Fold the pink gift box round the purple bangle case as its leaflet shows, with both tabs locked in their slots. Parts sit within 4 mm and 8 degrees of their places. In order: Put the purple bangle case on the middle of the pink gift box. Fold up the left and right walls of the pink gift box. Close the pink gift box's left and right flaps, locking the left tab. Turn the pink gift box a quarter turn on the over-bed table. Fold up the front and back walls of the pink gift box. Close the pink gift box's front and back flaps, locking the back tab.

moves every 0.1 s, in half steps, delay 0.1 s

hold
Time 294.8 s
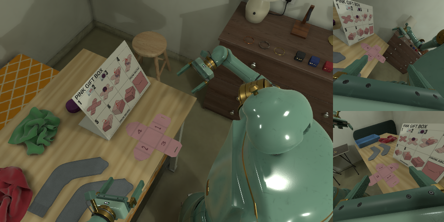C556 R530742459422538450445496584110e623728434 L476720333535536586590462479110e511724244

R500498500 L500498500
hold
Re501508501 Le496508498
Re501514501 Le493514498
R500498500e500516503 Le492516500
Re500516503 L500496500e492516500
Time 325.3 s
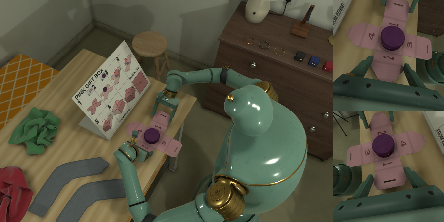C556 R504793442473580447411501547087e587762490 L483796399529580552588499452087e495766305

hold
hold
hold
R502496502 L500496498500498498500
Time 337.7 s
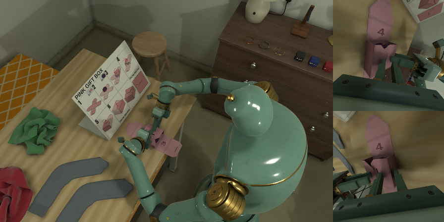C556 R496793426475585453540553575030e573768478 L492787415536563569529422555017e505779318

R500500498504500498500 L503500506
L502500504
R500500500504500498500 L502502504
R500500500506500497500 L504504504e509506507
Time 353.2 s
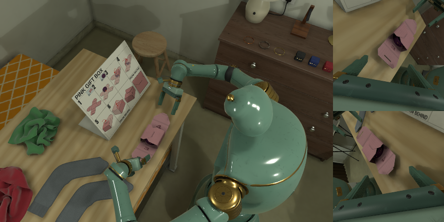C556 R509786451471575440445539574110e595762493 L478786381529574560592461504110e490737282

hold
hold
R502496500489518487460 L501504494496482482460
R502496500477534472460 L501508490494462464460
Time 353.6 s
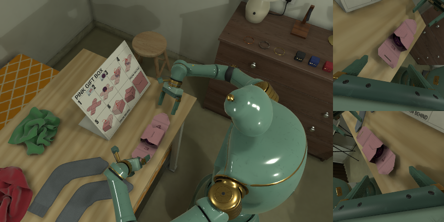C556 R509786451471574440447540575109e595762493 L477786381529574560591459505109e490737281

R502500498472540467460 L501510492494456458460
R500504496470542467477 L500512496491458457461
R500512496468542467500 L500516502489458457500
R498516496466542465500 L502520504487458455500
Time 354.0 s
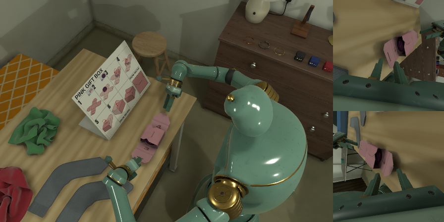C556 R509786451469568433484565574046e596765491 L477788379532568566567435535030e492739279

R499518494466538467500e509532475 L504524504487462457500
R499518494471532471500e507532473 L504524504490468463500
R495516486476522478500e502526478 L507518511495476472500
R490510479483514488500 L510510521498484482500
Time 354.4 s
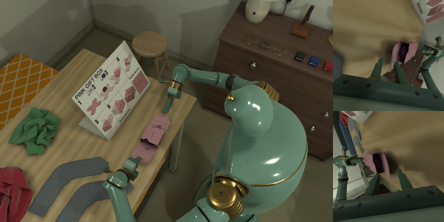C556 R509790450466559427519581556046e598772486 L478793381534564569533423555030e493742280

R489498475 L515500531501494490500
R492488477 L518492536
R490470477498500500500 L518474536502500500500
R488454477496500500500 L518458534504500500500
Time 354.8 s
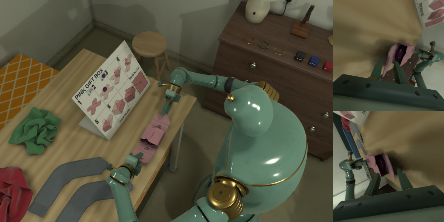C556 R506789444465556425524583550046e597775483 L481793388535561571525421556030e492744283

R487452473492500505500 L515456529506500499500
R489460471490500505500 L513460525508500497500
R487468471487500507500 L513464527512500495500
R485474469483500508500 L513470529513500493500
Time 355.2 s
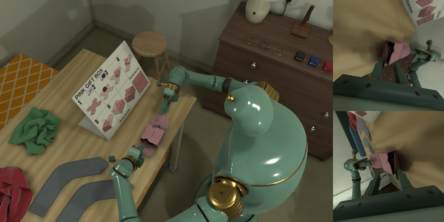C556 R504780439463550422522586545046e593775482 L484784394535557574524418552030e490743285

R487482469483500508500 L515474529515500492500
R487488471483500510500 L515478529519500492500
R487496471483500510500 L515484529521500490500
R487504471483502508500 L513486529523498490500
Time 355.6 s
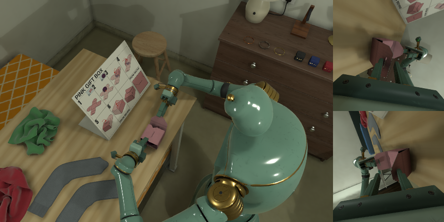C556 R500777432461537416516593533046e591779477 L487779400539545580518411541030e490746288

R489512475483502508500 L515490527525498489500
R492514479485500508500e500526464 L514494523525500489500
R497510486490500505500 L507498513517500492500
hold
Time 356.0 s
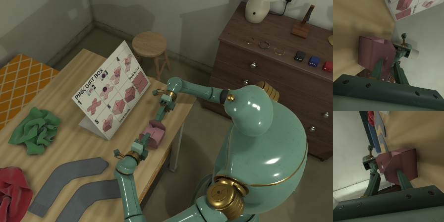C556 R498779427459525412511597522046e591784470 L490777406541527587511404525030e493755290

hold
hold
R502508500
R504518498498500500500 L500498500502500500500
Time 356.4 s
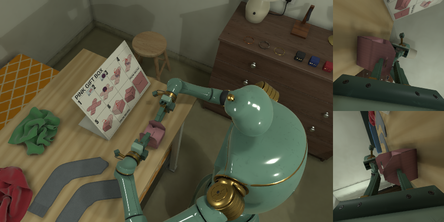C556 R498780427459524412511597522046e591785469 L490777406541526587510403524030e493756291

R502522498
R500520498 L502498500
R500518498508498497500 L502498500502500498500
R500520498515500492500
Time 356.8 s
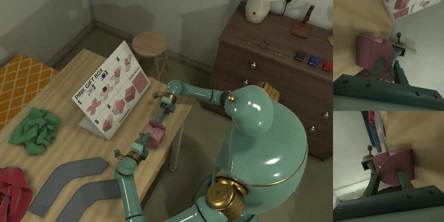C556 R498783427459523412510597521050e592786468 L490777406541525588510403523030e493756291

R500522498523500488500 L500498502502500500500
R500512498521500490500 L500496502502500500500
R502494502504500498500
R503476508486500505500 L500498500502498500500
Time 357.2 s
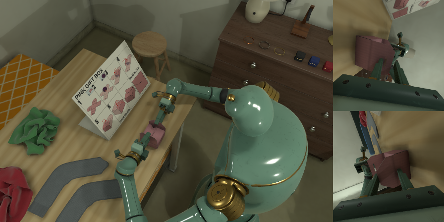C556 R498784427460536415516593532048e590783471 L490777406542523588509403522030e494757291

R503466506481500508500
R502468502483500508500 L502496500502500500500
R502482500488500505500
hold
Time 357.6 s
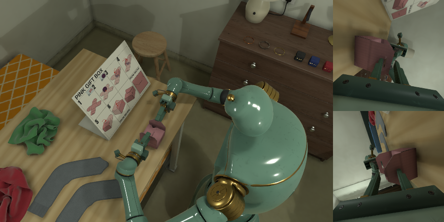C556 R499779428459523412511597520046e591784470 L490776406541522588509402520030e494758290

hold
R500498498500500500476
hold
hold
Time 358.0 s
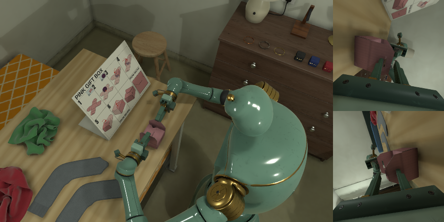C556 R499778428459522412510598519027e591785470 L490776406541522588509402520030e494758290

R502500500
L502502500
R500506498502500500500 L502508498496500500500
R500512498506500497500 L500514498494500503500
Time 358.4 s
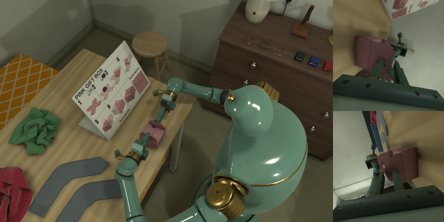C556 R499779428459522412510598519022e591785470 L490777406541522588509403521030e494758290

R500514498510500495500 L500514498492500505500
R502514500514500495500 L500512500488500505500
R502512502515500494500 L500512498486500505500
R502514504515500492500 L500514496486500505500
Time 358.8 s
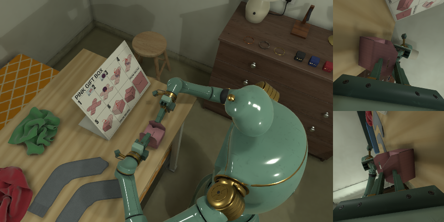C556 R499781428459530414513595527024e591783471 L490779406540529587512404527032e493756291

R502514504521500488500 L500514496483500506500
R502514504525500487500 L500514496477500508500e480462504
R502514504527500487500 L497514494477500510500e480458504
R502512504527498485500 L497514494477500510500
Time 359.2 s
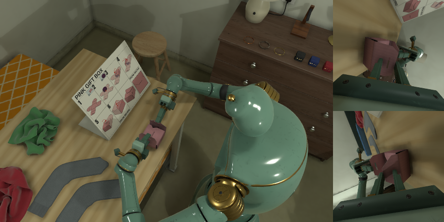C556 R499782429462545420520589541025e589780475 L490780405538543582517410539032e490750291

R502512504529498485500 L499512494477500510500
R504512504529500485500 L499512494477500510500
R504512504531500487500 L500512496477502510500
R502512504531498485500e469470511 L500514496477502510500
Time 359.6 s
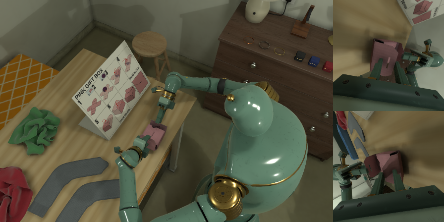C556 R500784430468565431529576559024e585773480 L489783404534559573524419554031e487742292

R502514504531498485500 L499518494477500510500
R502514502529500487500 L500516496481500508500
R502500500508500497500 L502500500494500503500
R500484496483500508500 L502482504512500495500
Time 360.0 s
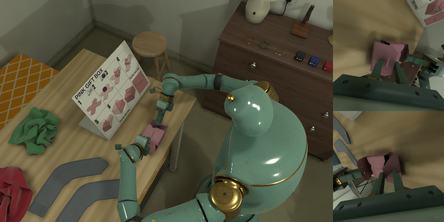C556 R500787430475581446535559573023e578767483 L489786403530571564529430565030e484737297

R500474496469500515500 L502472502521500490500
R500474498466500518500 L500470500525500489500
R500482500477500512500 L500480500517500492500
R500492502490502505500 L500494500
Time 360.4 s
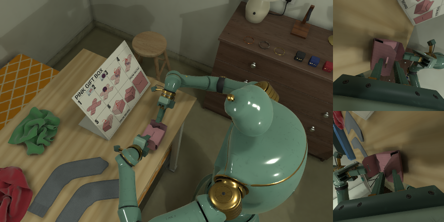C556 R500782430468565431528576558022e583771481 L489780403534559573524419554030e486740293

R500498500
hold
hold
hold
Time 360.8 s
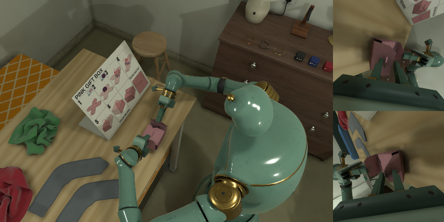C556 R500781430467563430527578557022e585773481 L489780403535558574523418553030e486741292

hold
R505496510481498508495 L481500456510500497500
R510494519465498516500 L463502419515500494500
R507492513473500513500 L468508429
L486520463498500502500
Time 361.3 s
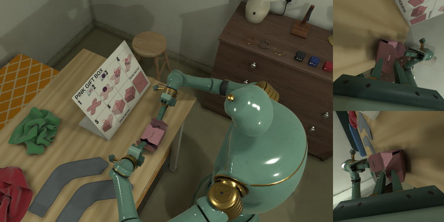C556 R501781433464549421521587544017e589776480 L484781392536552578521414547030e490742285

R500496500 L497548492490500505500
R500496498 L505564510488500505500
R497496494 L513538527490500503500
R497496492 L521502542
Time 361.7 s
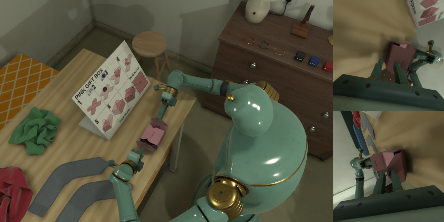C556 R501780432463547420521588542017e590777479 L484791392535557574523418552030e491744284

R495496486502500498500 L528488553504500500500
R492498481506500497500 L528490557
R489500475508500497500e479500490 L525498550471502513500
R489502473510500497500e477500488 L520502536435502529500
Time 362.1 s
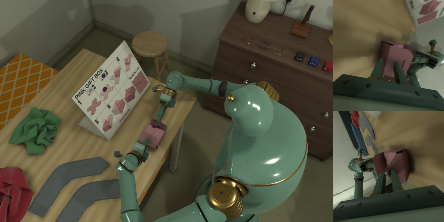C556 R499780429464550421522587545017e588776478 L489790403535559573524419554030e488746292

R489506475510500495500 L510506523441498528500
R489510475512500495500 L505512514470498517500
R489514473514500495500 L503512506489500507500
R489518473514500495500
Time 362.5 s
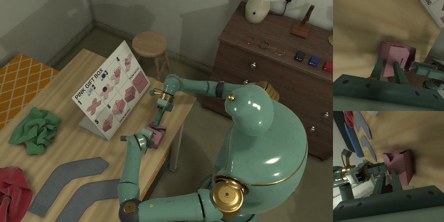C556 R496781423466557425525582552017e583776476 L491792408523585548535447577030e481732309

R494512483
R499504494504500498500
hold
hold
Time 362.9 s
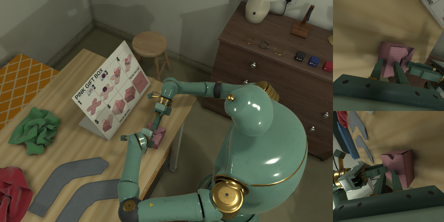C556 R495783420467562429527578556017e579775475 L491792408522585548536447577030e481732311

R502504504 L500502498506498497500
R505506506 L500502496512496495500
R502506502 L500500496
R500504498
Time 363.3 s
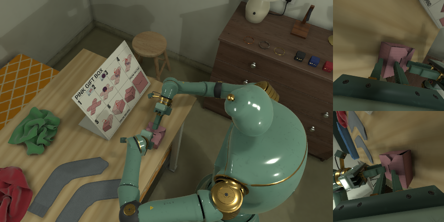C556 R496784421467562429527578556017e580775476 L491792408523582552533443575030e481733308

R499502494 L500498500
R497500492
R497500492
R497500492
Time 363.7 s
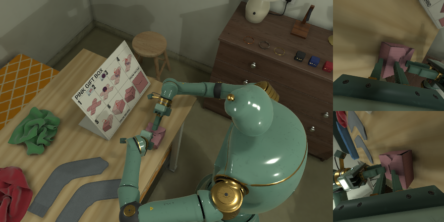C556 R495785420468562429527578556017e579775475 L491792408523582552533443575030e481734307

R497500492 L502500502498500502500
R497500492 L502500502496500502500
R499502494 L502500502494500503500
R499502494
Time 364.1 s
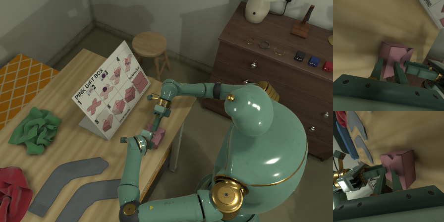C556 R494785419468562429527578556017e578776474 L491792408522583551534445576030e481733308

R500502496 L500500500498500500500
hold
R503494506 L500498498506500497500
R507486513 L500496496510500497500
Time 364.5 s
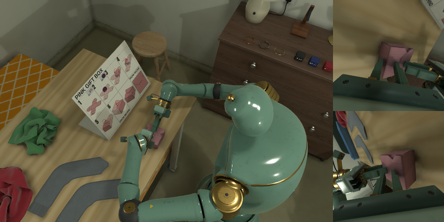C556 R494785418468562429527578556017e578776474 L491792408522584550534445577030e481733309

R510482519 L500498496508500497500
R510484521
R508490515
hold
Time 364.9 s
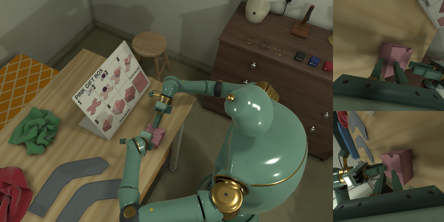C556 R496782422467562429527578556017e580774477 L491792407524581554533441574030e481734307

hold
hold
R510478519498500500540 L492476481500500500530
R518454540498500500540 L484452459
R523442550500500500539 L481440450
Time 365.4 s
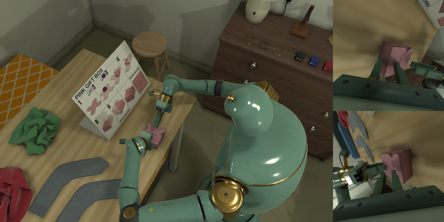C556 R497780424468562428527579555021e581773478 L490790406524581553533441574047e482733305

R525440550 L478438448
R526436552e509470531 L476436448e511460453
R524434554 L476434446
R524432554 L476432444
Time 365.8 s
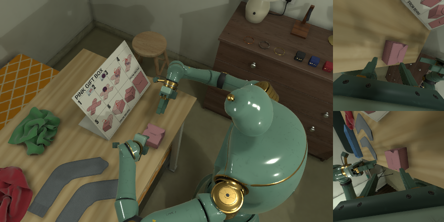C556 R502767435467562428527579555060e584766486 L485777395523581554533441574060e484726294

R523436550 L478434448
R515462531 L489460469
R505488510 L497486490
hold
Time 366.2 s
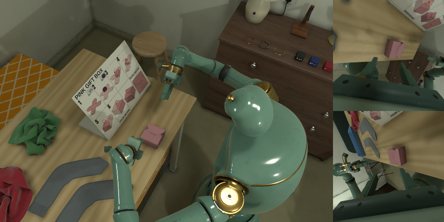C556 R507755445467561428527579555060e586759492 L481765385523581554533441574060e487720285

hold
hold
R502498500
hold
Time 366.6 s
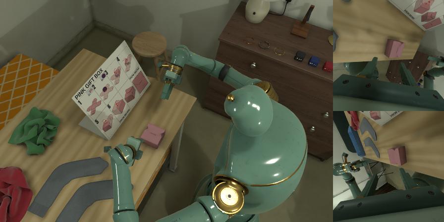C556 R507755445468561428527579555060e586759492 L481764385524581554533441574060e487720285

hold
hold
hold
hold
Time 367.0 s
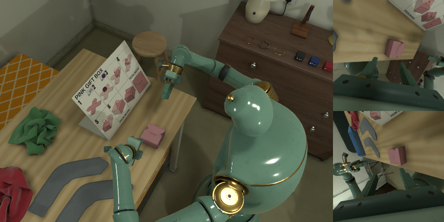C556 R507754445468561428527579555060e586759492 L481764385524581554533441574060e487720285

hold
hold
hold
hold
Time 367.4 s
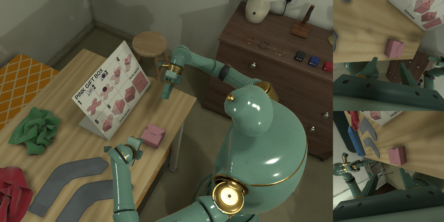C556 R507754445468561428527579555060e586759492 L481765385524581554533441574060e487720285

done
